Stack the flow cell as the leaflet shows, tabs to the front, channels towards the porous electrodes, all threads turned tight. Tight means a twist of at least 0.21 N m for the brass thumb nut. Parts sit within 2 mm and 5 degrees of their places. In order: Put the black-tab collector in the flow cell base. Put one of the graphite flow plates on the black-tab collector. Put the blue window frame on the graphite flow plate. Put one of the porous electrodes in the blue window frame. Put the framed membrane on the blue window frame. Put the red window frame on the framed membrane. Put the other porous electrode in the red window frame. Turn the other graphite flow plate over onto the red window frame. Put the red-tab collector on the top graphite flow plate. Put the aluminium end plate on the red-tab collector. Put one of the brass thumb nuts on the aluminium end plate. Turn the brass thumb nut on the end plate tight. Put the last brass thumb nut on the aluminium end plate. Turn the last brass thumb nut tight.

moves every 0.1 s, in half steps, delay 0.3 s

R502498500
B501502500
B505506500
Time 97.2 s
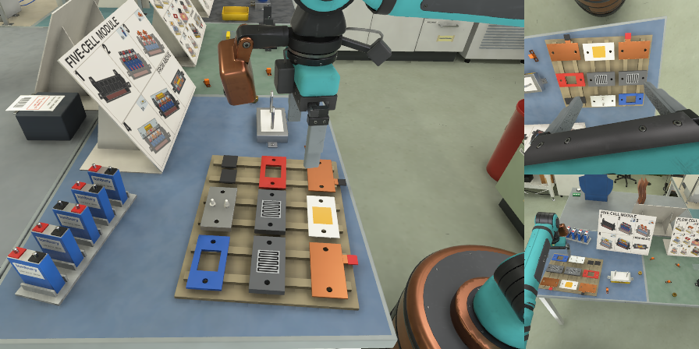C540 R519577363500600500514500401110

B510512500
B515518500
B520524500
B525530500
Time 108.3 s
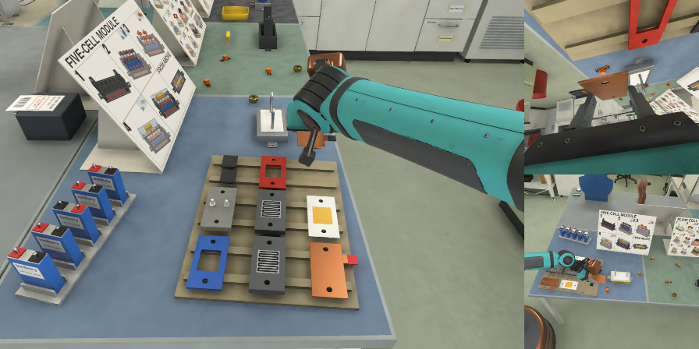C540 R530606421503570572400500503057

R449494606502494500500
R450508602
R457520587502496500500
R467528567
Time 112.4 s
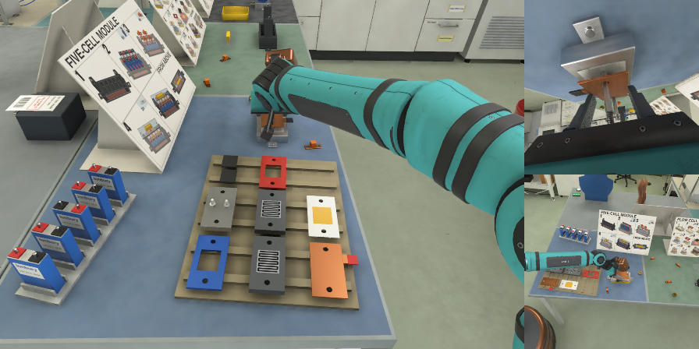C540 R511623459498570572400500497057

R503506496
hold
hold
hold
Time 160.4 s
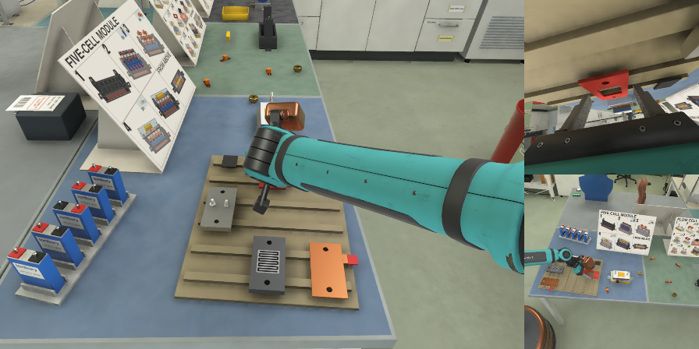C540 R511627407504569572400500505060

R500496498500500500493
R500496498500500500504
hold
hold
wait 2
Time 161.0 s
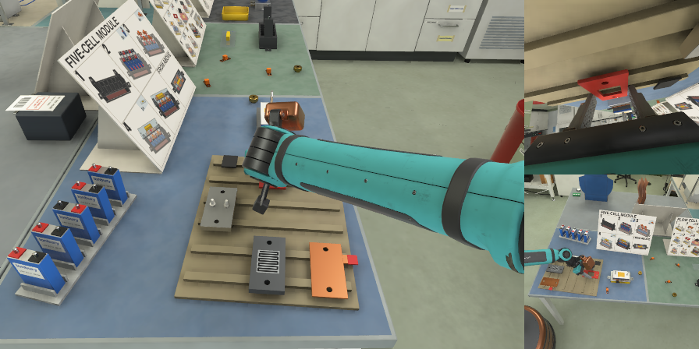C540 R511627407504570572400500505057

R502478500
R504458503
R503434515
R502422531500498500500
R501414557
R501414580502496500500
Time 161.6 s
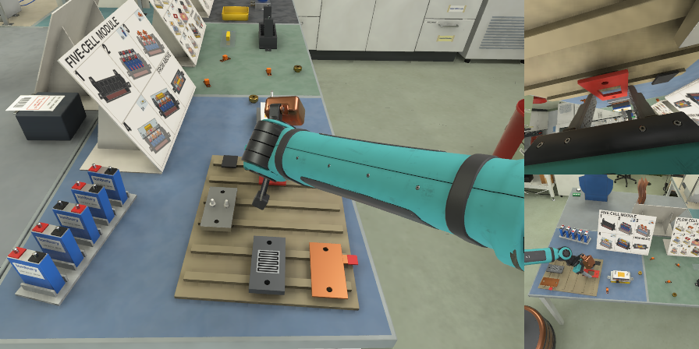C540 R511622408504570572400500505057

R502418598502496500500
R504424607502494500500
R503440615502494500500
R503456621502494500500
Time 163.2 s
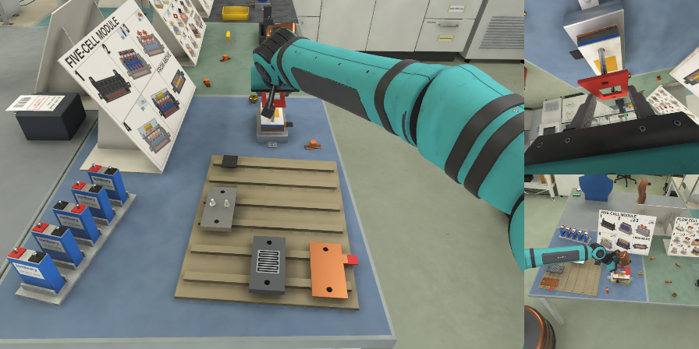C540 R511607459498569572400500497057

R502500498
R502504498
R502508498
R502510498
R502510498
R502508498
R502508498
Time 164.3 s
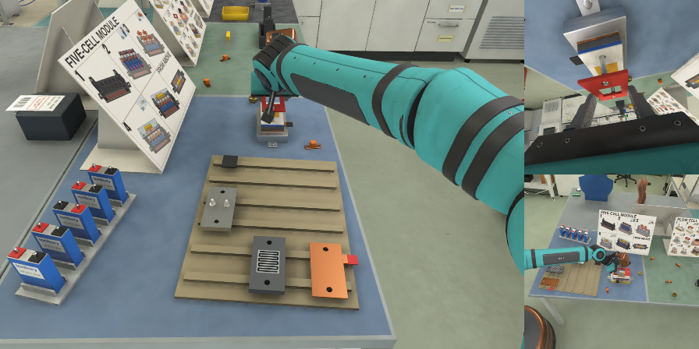C540 R511611459498569572400500497057

R502510498
R502512498
R502512498
R503510496
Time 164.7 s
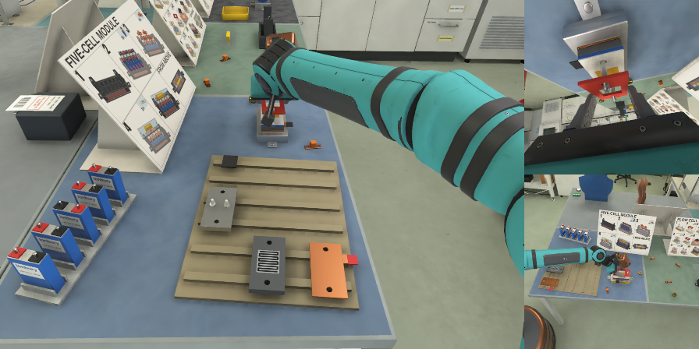C540 R511613459498569572400500497057

R502508498
R502508498
R502510498
R502510498
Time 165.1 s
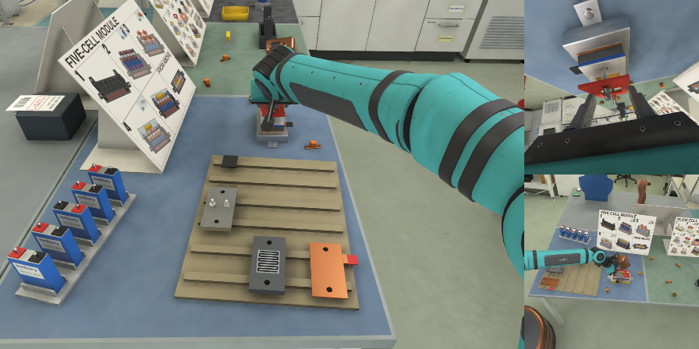C540 R511616459498569572400500497057

R502510498
R502508498
R502506498
hold
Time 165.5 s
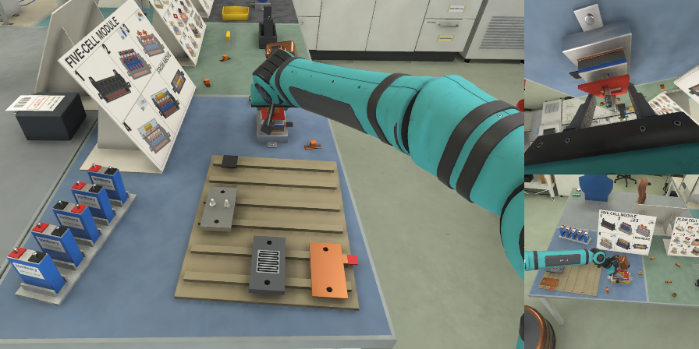C540 R511618459498569572400500497057

hold
hold
R502498498500500500511
hold
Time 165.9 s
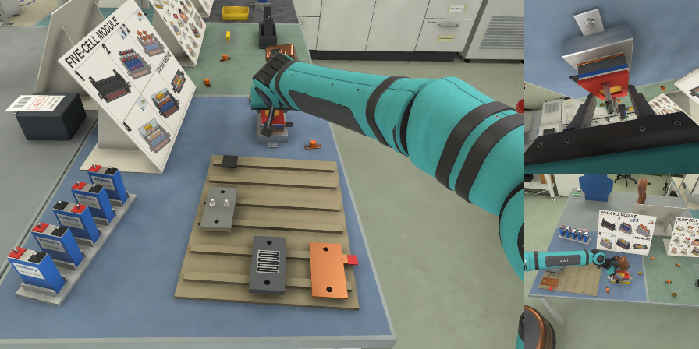C540 R511619459498569572400500497057

hold
hold
hold
hold
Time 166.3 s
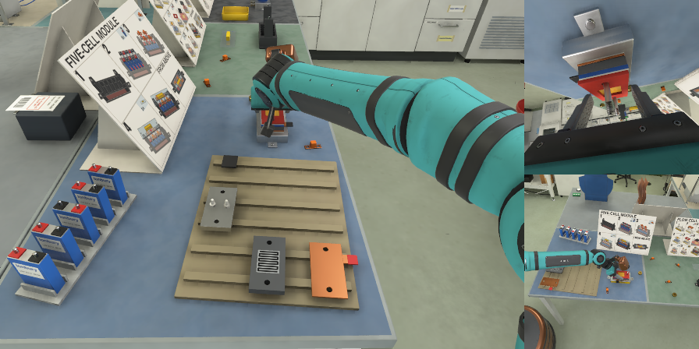C540 R511620459498569572400500497068

R501476496
R502456490500500500493
R502438468498500500500
R501438441496500501492
R491450409492500500500
R479466388490502500500
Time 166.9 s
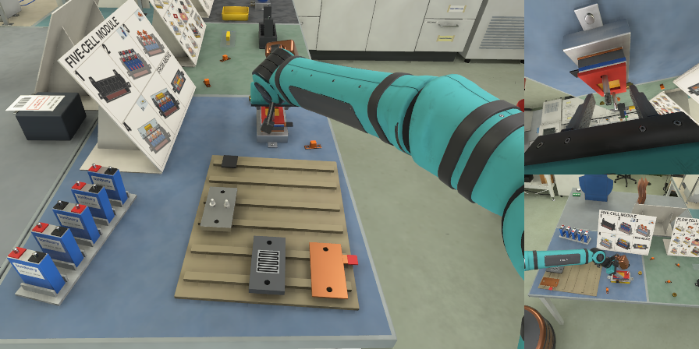C540 R511614457498570572400501497061

R455492382488504500500
R434510388488506500500
R418520395488508500500
R414518398490508500500
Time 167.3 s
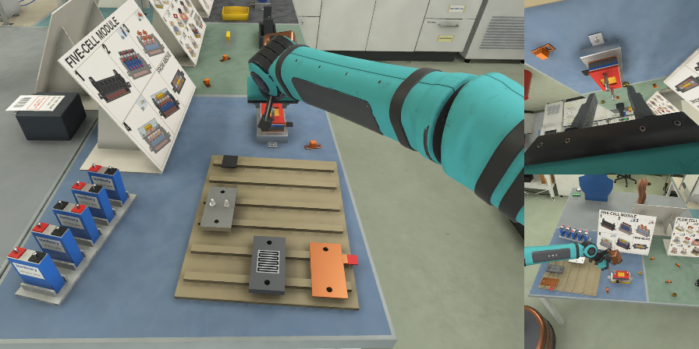C540 R508608440499573568400500498053

R419514403490508500500
R431510414491506502500
R452518444
R474526475498502502500
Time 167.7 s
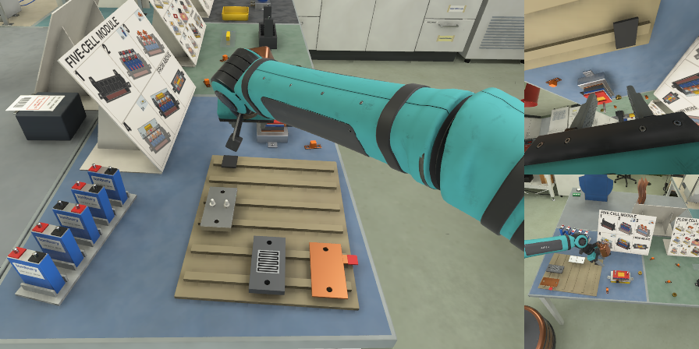C540 R493611422502577564400501503053

R493524497
hold
hold
hold
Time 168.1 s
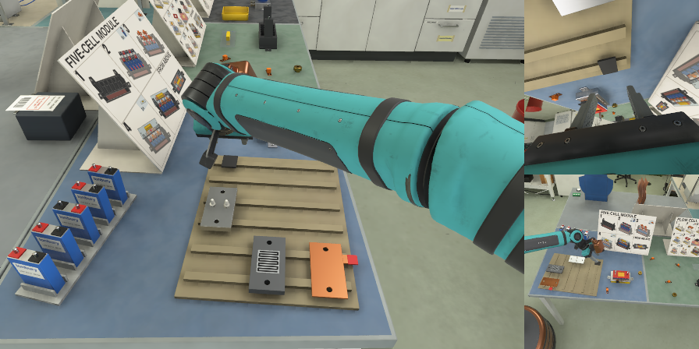C540 R487615415503579562400500505053

hold
R500516500
R500532502
R499546504
R500542502
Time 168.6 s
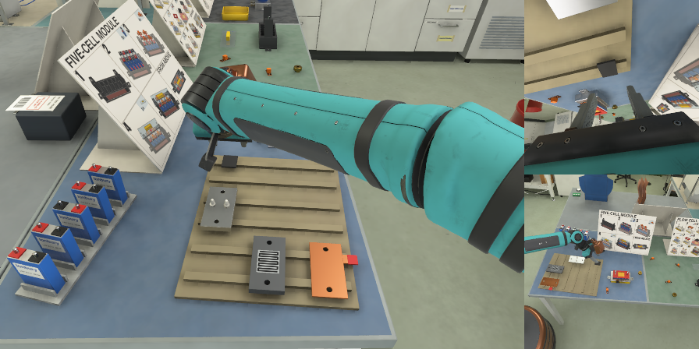C540 R486616415503579562400500505053

R502538500
R502532498
R502520498
hold
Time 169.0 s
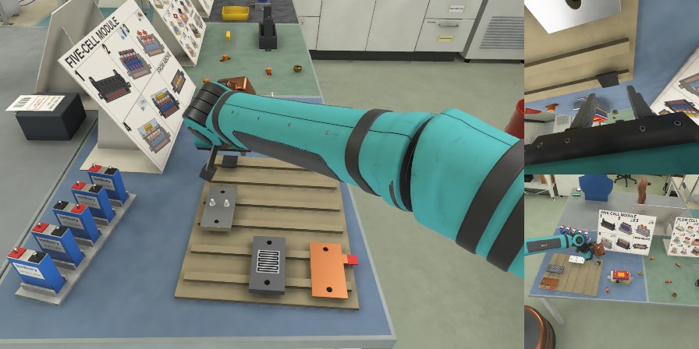C540 R486624416503579562400500505053

hold
hold
R502496498500500500478
hold
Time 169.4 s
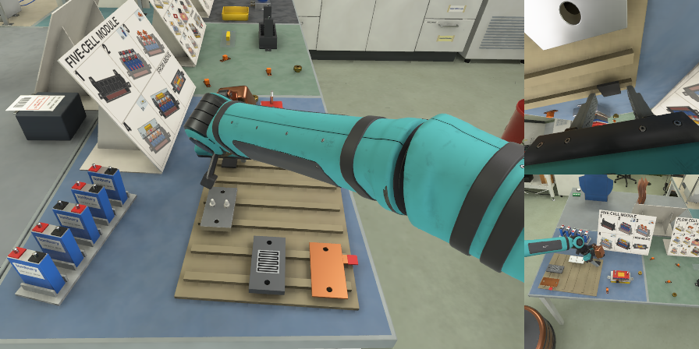C540 R486627416503579562400500505053

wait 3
R502496498500500500497
hold
hold
R502478500
R506456503
R515434517
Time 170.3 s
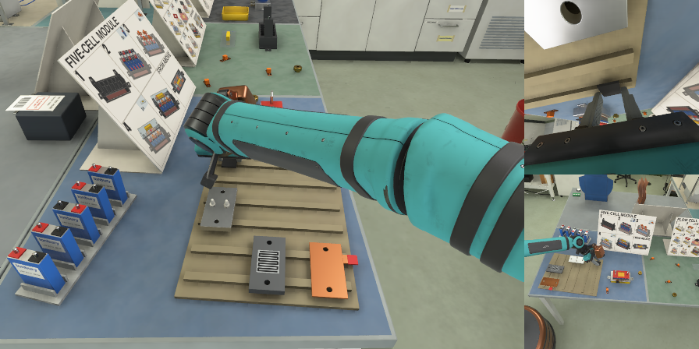C540 R486627416503579562400500505033

R528426536
R543428563
R557432584502498500500
R566434594504496501500
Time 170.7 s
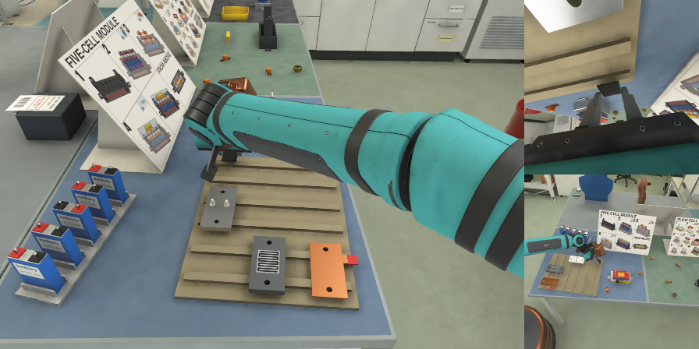C540 R487621417503579562400500505033

R569434597
R569434599506498499500
R566440600506498499500
R562464601504494501500
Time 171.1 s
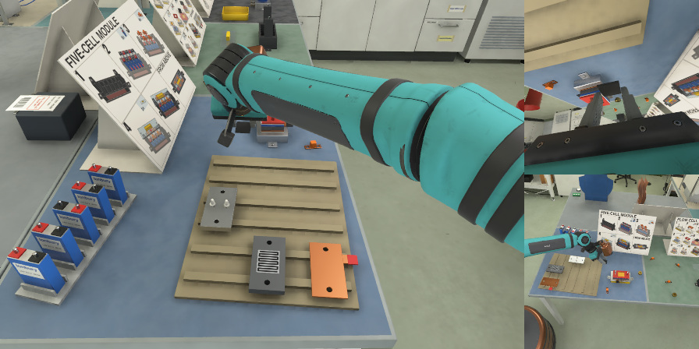C540 R497608432502578562400500503033

R553492596500492500500
R536528576498492500500
R521550549498494500500
R510560522
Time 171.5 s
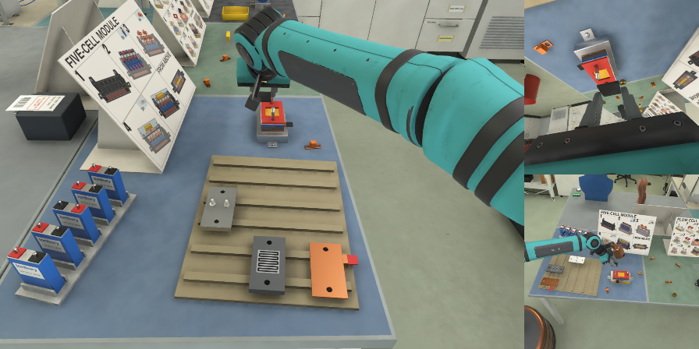C540 R508600450500577564400500501033

R505560507500498500500
R504556501
R502548498
R502528498
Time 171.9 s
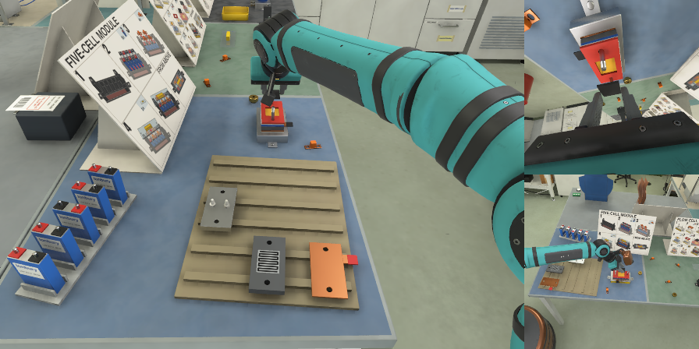C540 R511609459498578562400500497033

hold
hold
hold
hold
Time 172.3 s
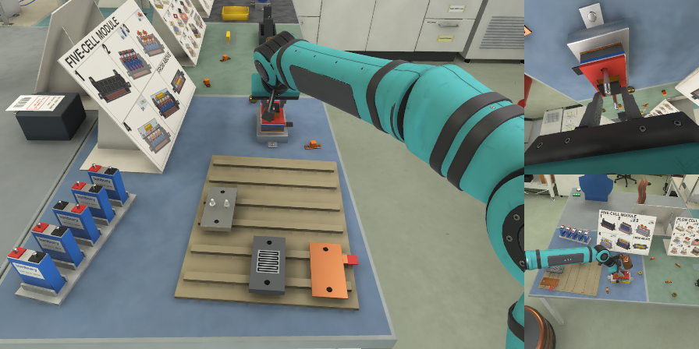C540 R511617459498578563400500497033

R502498498
R502500498
R502504498
R502504498
R502504498
R502504498
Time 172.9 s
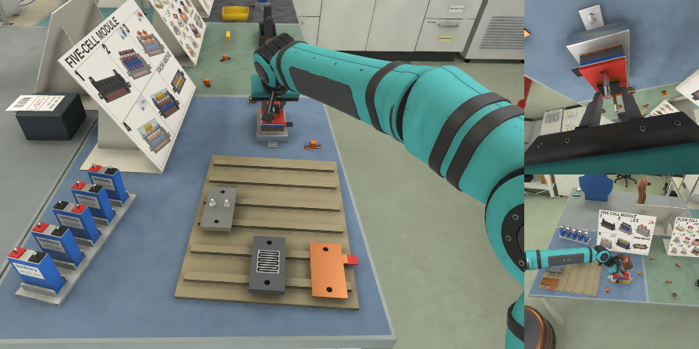C540 R511617459498578562400500497033

hold
hold
hold
R500498498500500500511
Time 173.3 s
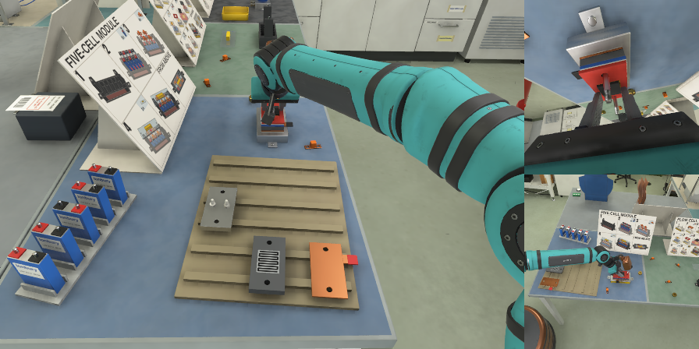C540 R511618459498578562400500497033

hold
hold
hold
hold
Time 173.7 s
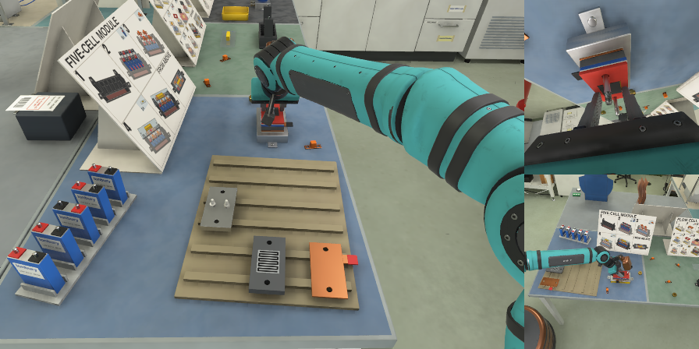C540 R511618459498578562400500497044

hold
R502478498
R501460494498500502506
R501446472494500501500
R503448443485500501511
R501460409476502499500
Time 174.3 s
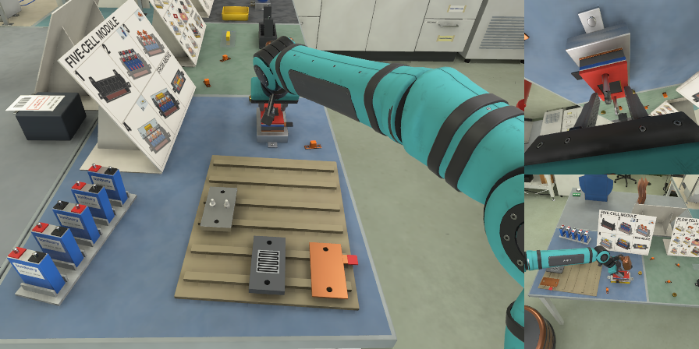C540 R511616459498578562400500497049

R500474384469502500509
R497484367465502500500
R498490363464502499505
R500492362462504499500
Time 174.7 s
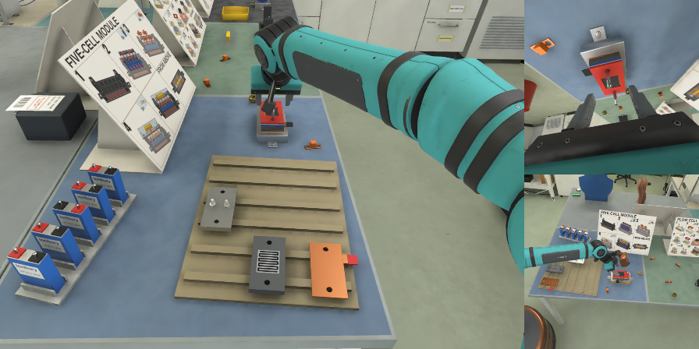C540 R511609446499585553400500498069

R500494362462504499500
R498496359462504499500
R498496359461502501500
R498500359461502501500
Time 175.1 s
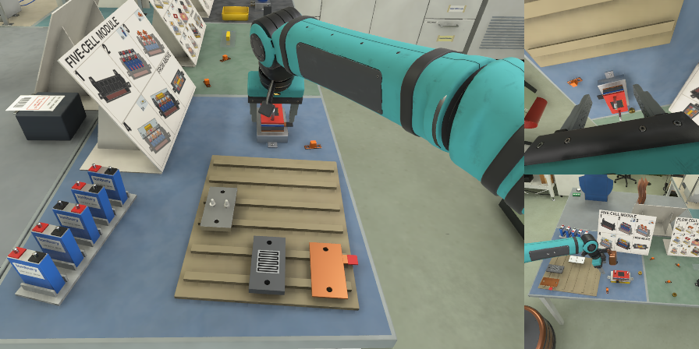C540 R510608425500593536400500499074

R498500361461502501503
R498502361461504501500
R498504361461504501500
R498506359463504501500
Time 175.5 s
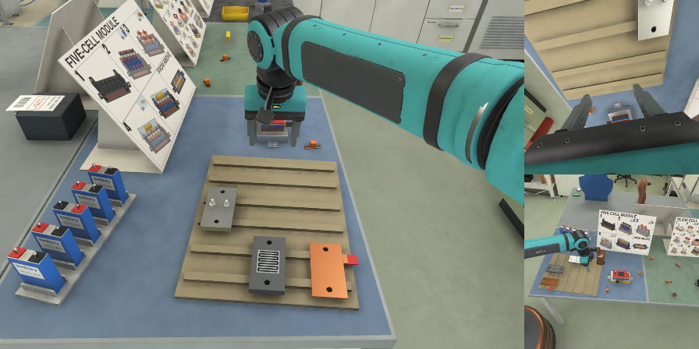C540 R510608398500599512400500501077

R498508359463502501500
R498508359463502501500
R498510363463502501500
R497516375465504501500
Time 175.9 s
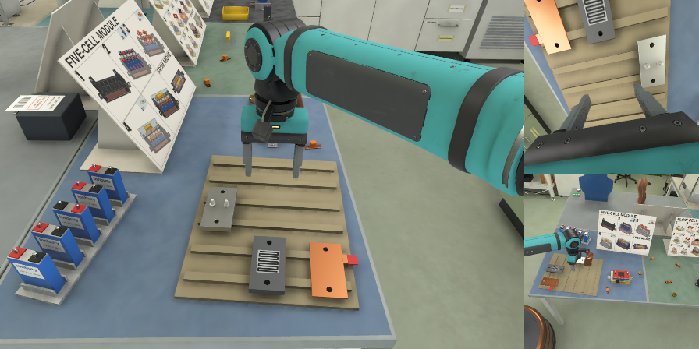C540 R509609374500600491400500503077

R500522394471504503500
R500530427479502502500
R500530455
R502522480
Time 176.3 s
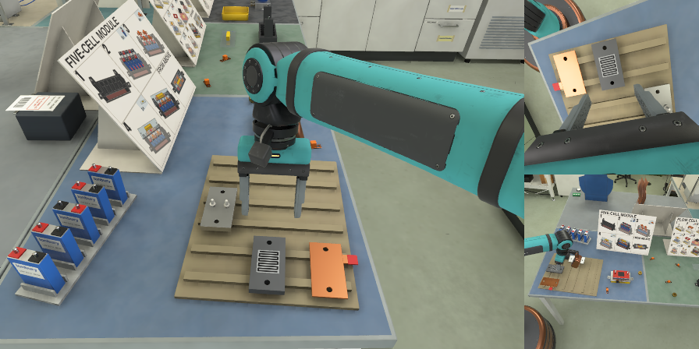C540 R509612352499596471400500505077

R501510492498500500500
hold
hold
hold
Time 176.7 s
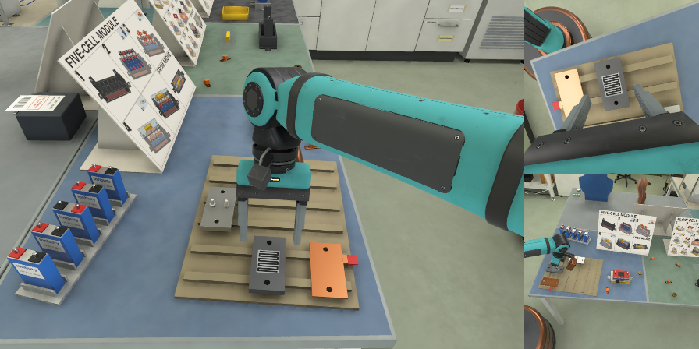C540 R508616346498594466400500505077

hold
R501516494
R500534490
R500544490
R501542492
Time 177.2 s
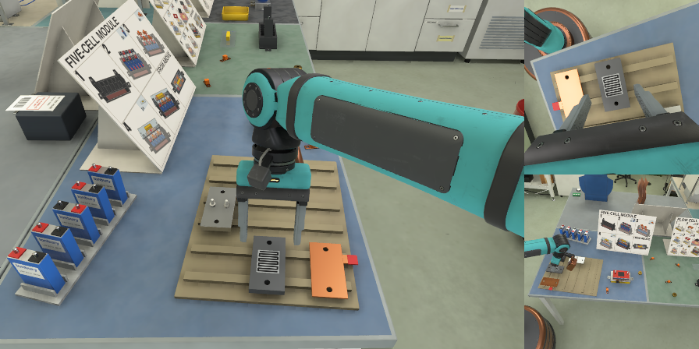C540 R508617346498594466400500505077

R501536496
R503532496
R500520498
hold
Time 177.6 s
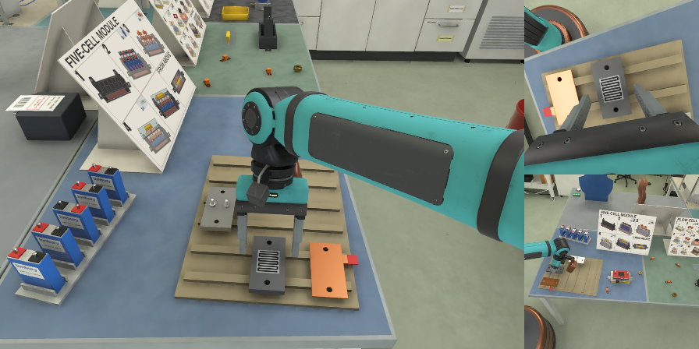C540 R508625345499594466400500505077

hold
hold
R502498498500500500469
hold
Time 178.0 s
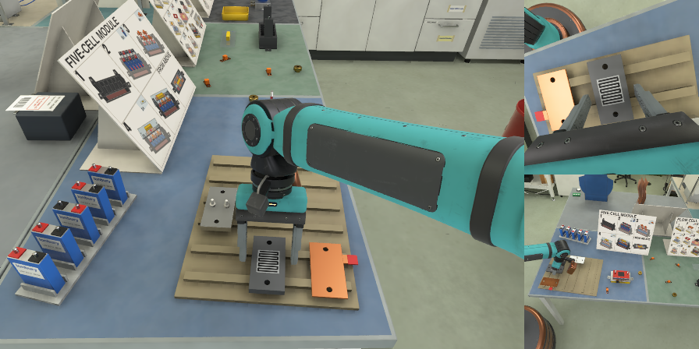C540 R508628345498594466400500505077

hold
hold
hold
hold
R502478498
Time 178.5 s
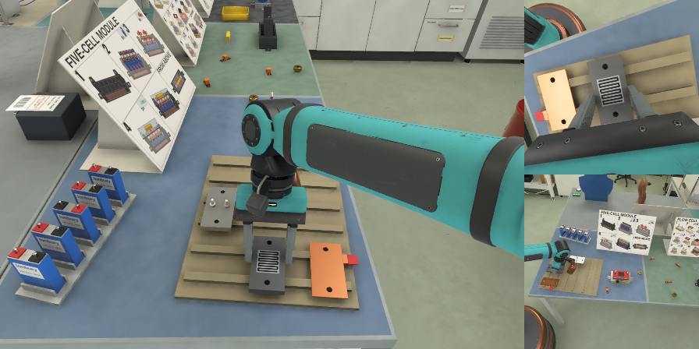C540 R508628345499594466400500505057

R502456498502500500500
R502434498510500500500
R502428498520500500500
R502436498531500498500
R502448498539500499500
R502460498543500498500
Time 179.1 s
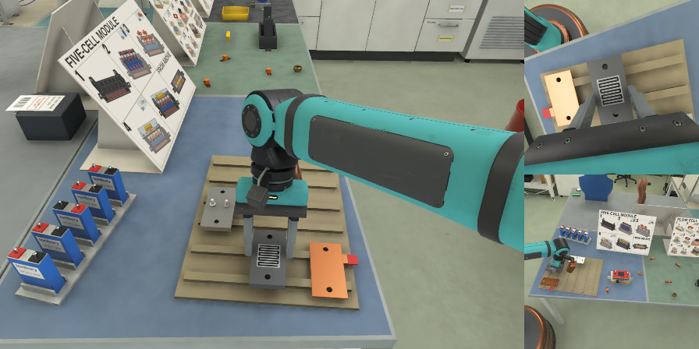C540 R508621345499595469400500505057

R502464498547500499500
R502466498547500497500
R502468498547500497500
R502472498547500499500
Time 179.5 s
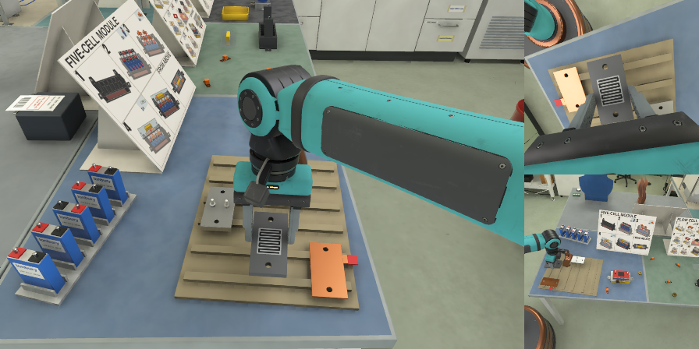C540 R508612345500600491400500505057

R502476500547500499500
R502478498547500499500
R502480498545500496500
R503486496545498496500
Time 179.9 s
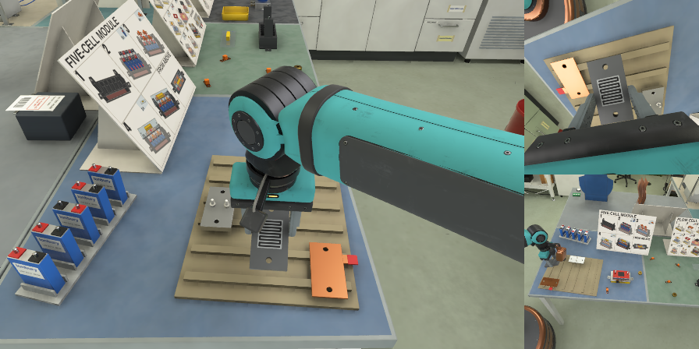C540 R508608345501599516400501505057

R503488496545498498500
R503494496547500499500
R503496496547500499500
R501500496547500499500
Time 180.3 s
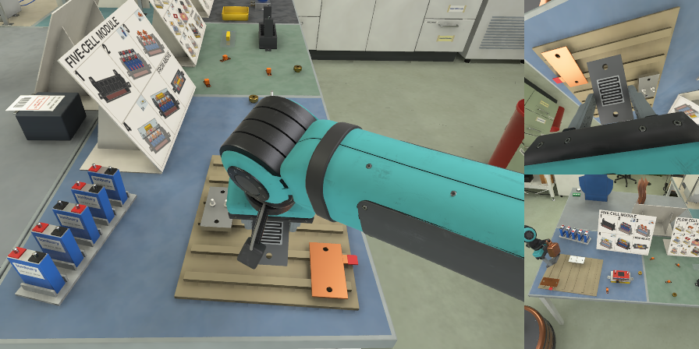C540 R508605345503590543400501505057

R501502496545500498500
R501506496545500498500
R501510496545500496500
R503512494545500496500
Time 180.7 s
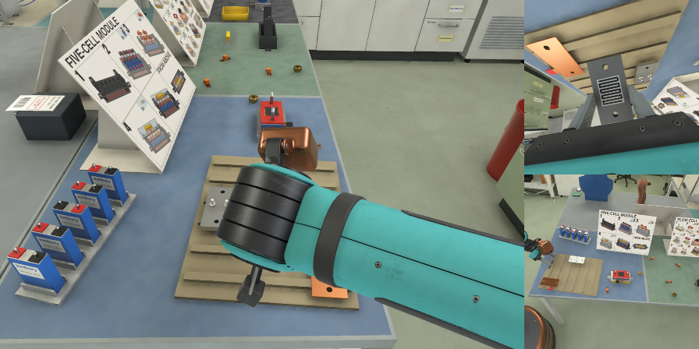C540 R508604345504572569400500505057

R503514494543500498500
R503518494537500499500
R501526494529498499500
R501534496519500497500
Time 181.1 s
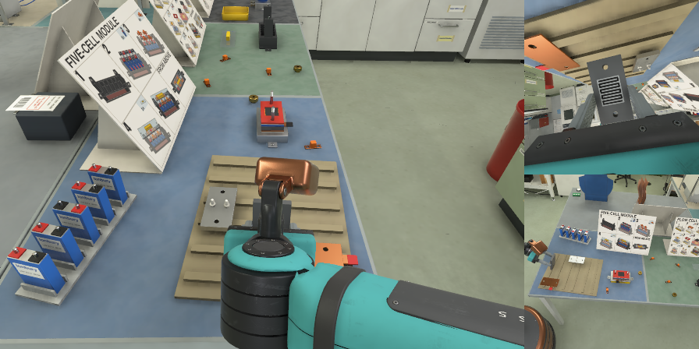C540 R508606344505550586400500505057

R502536498
R502524500
hold
hold
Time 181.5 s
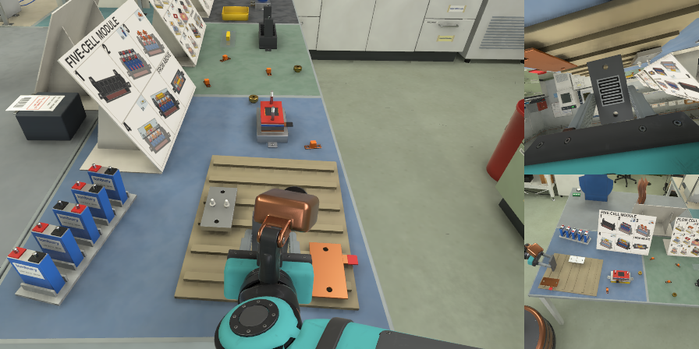C540 R508611343505535594400500505057

hold
R502498498
R502500498
R502502498502500500500
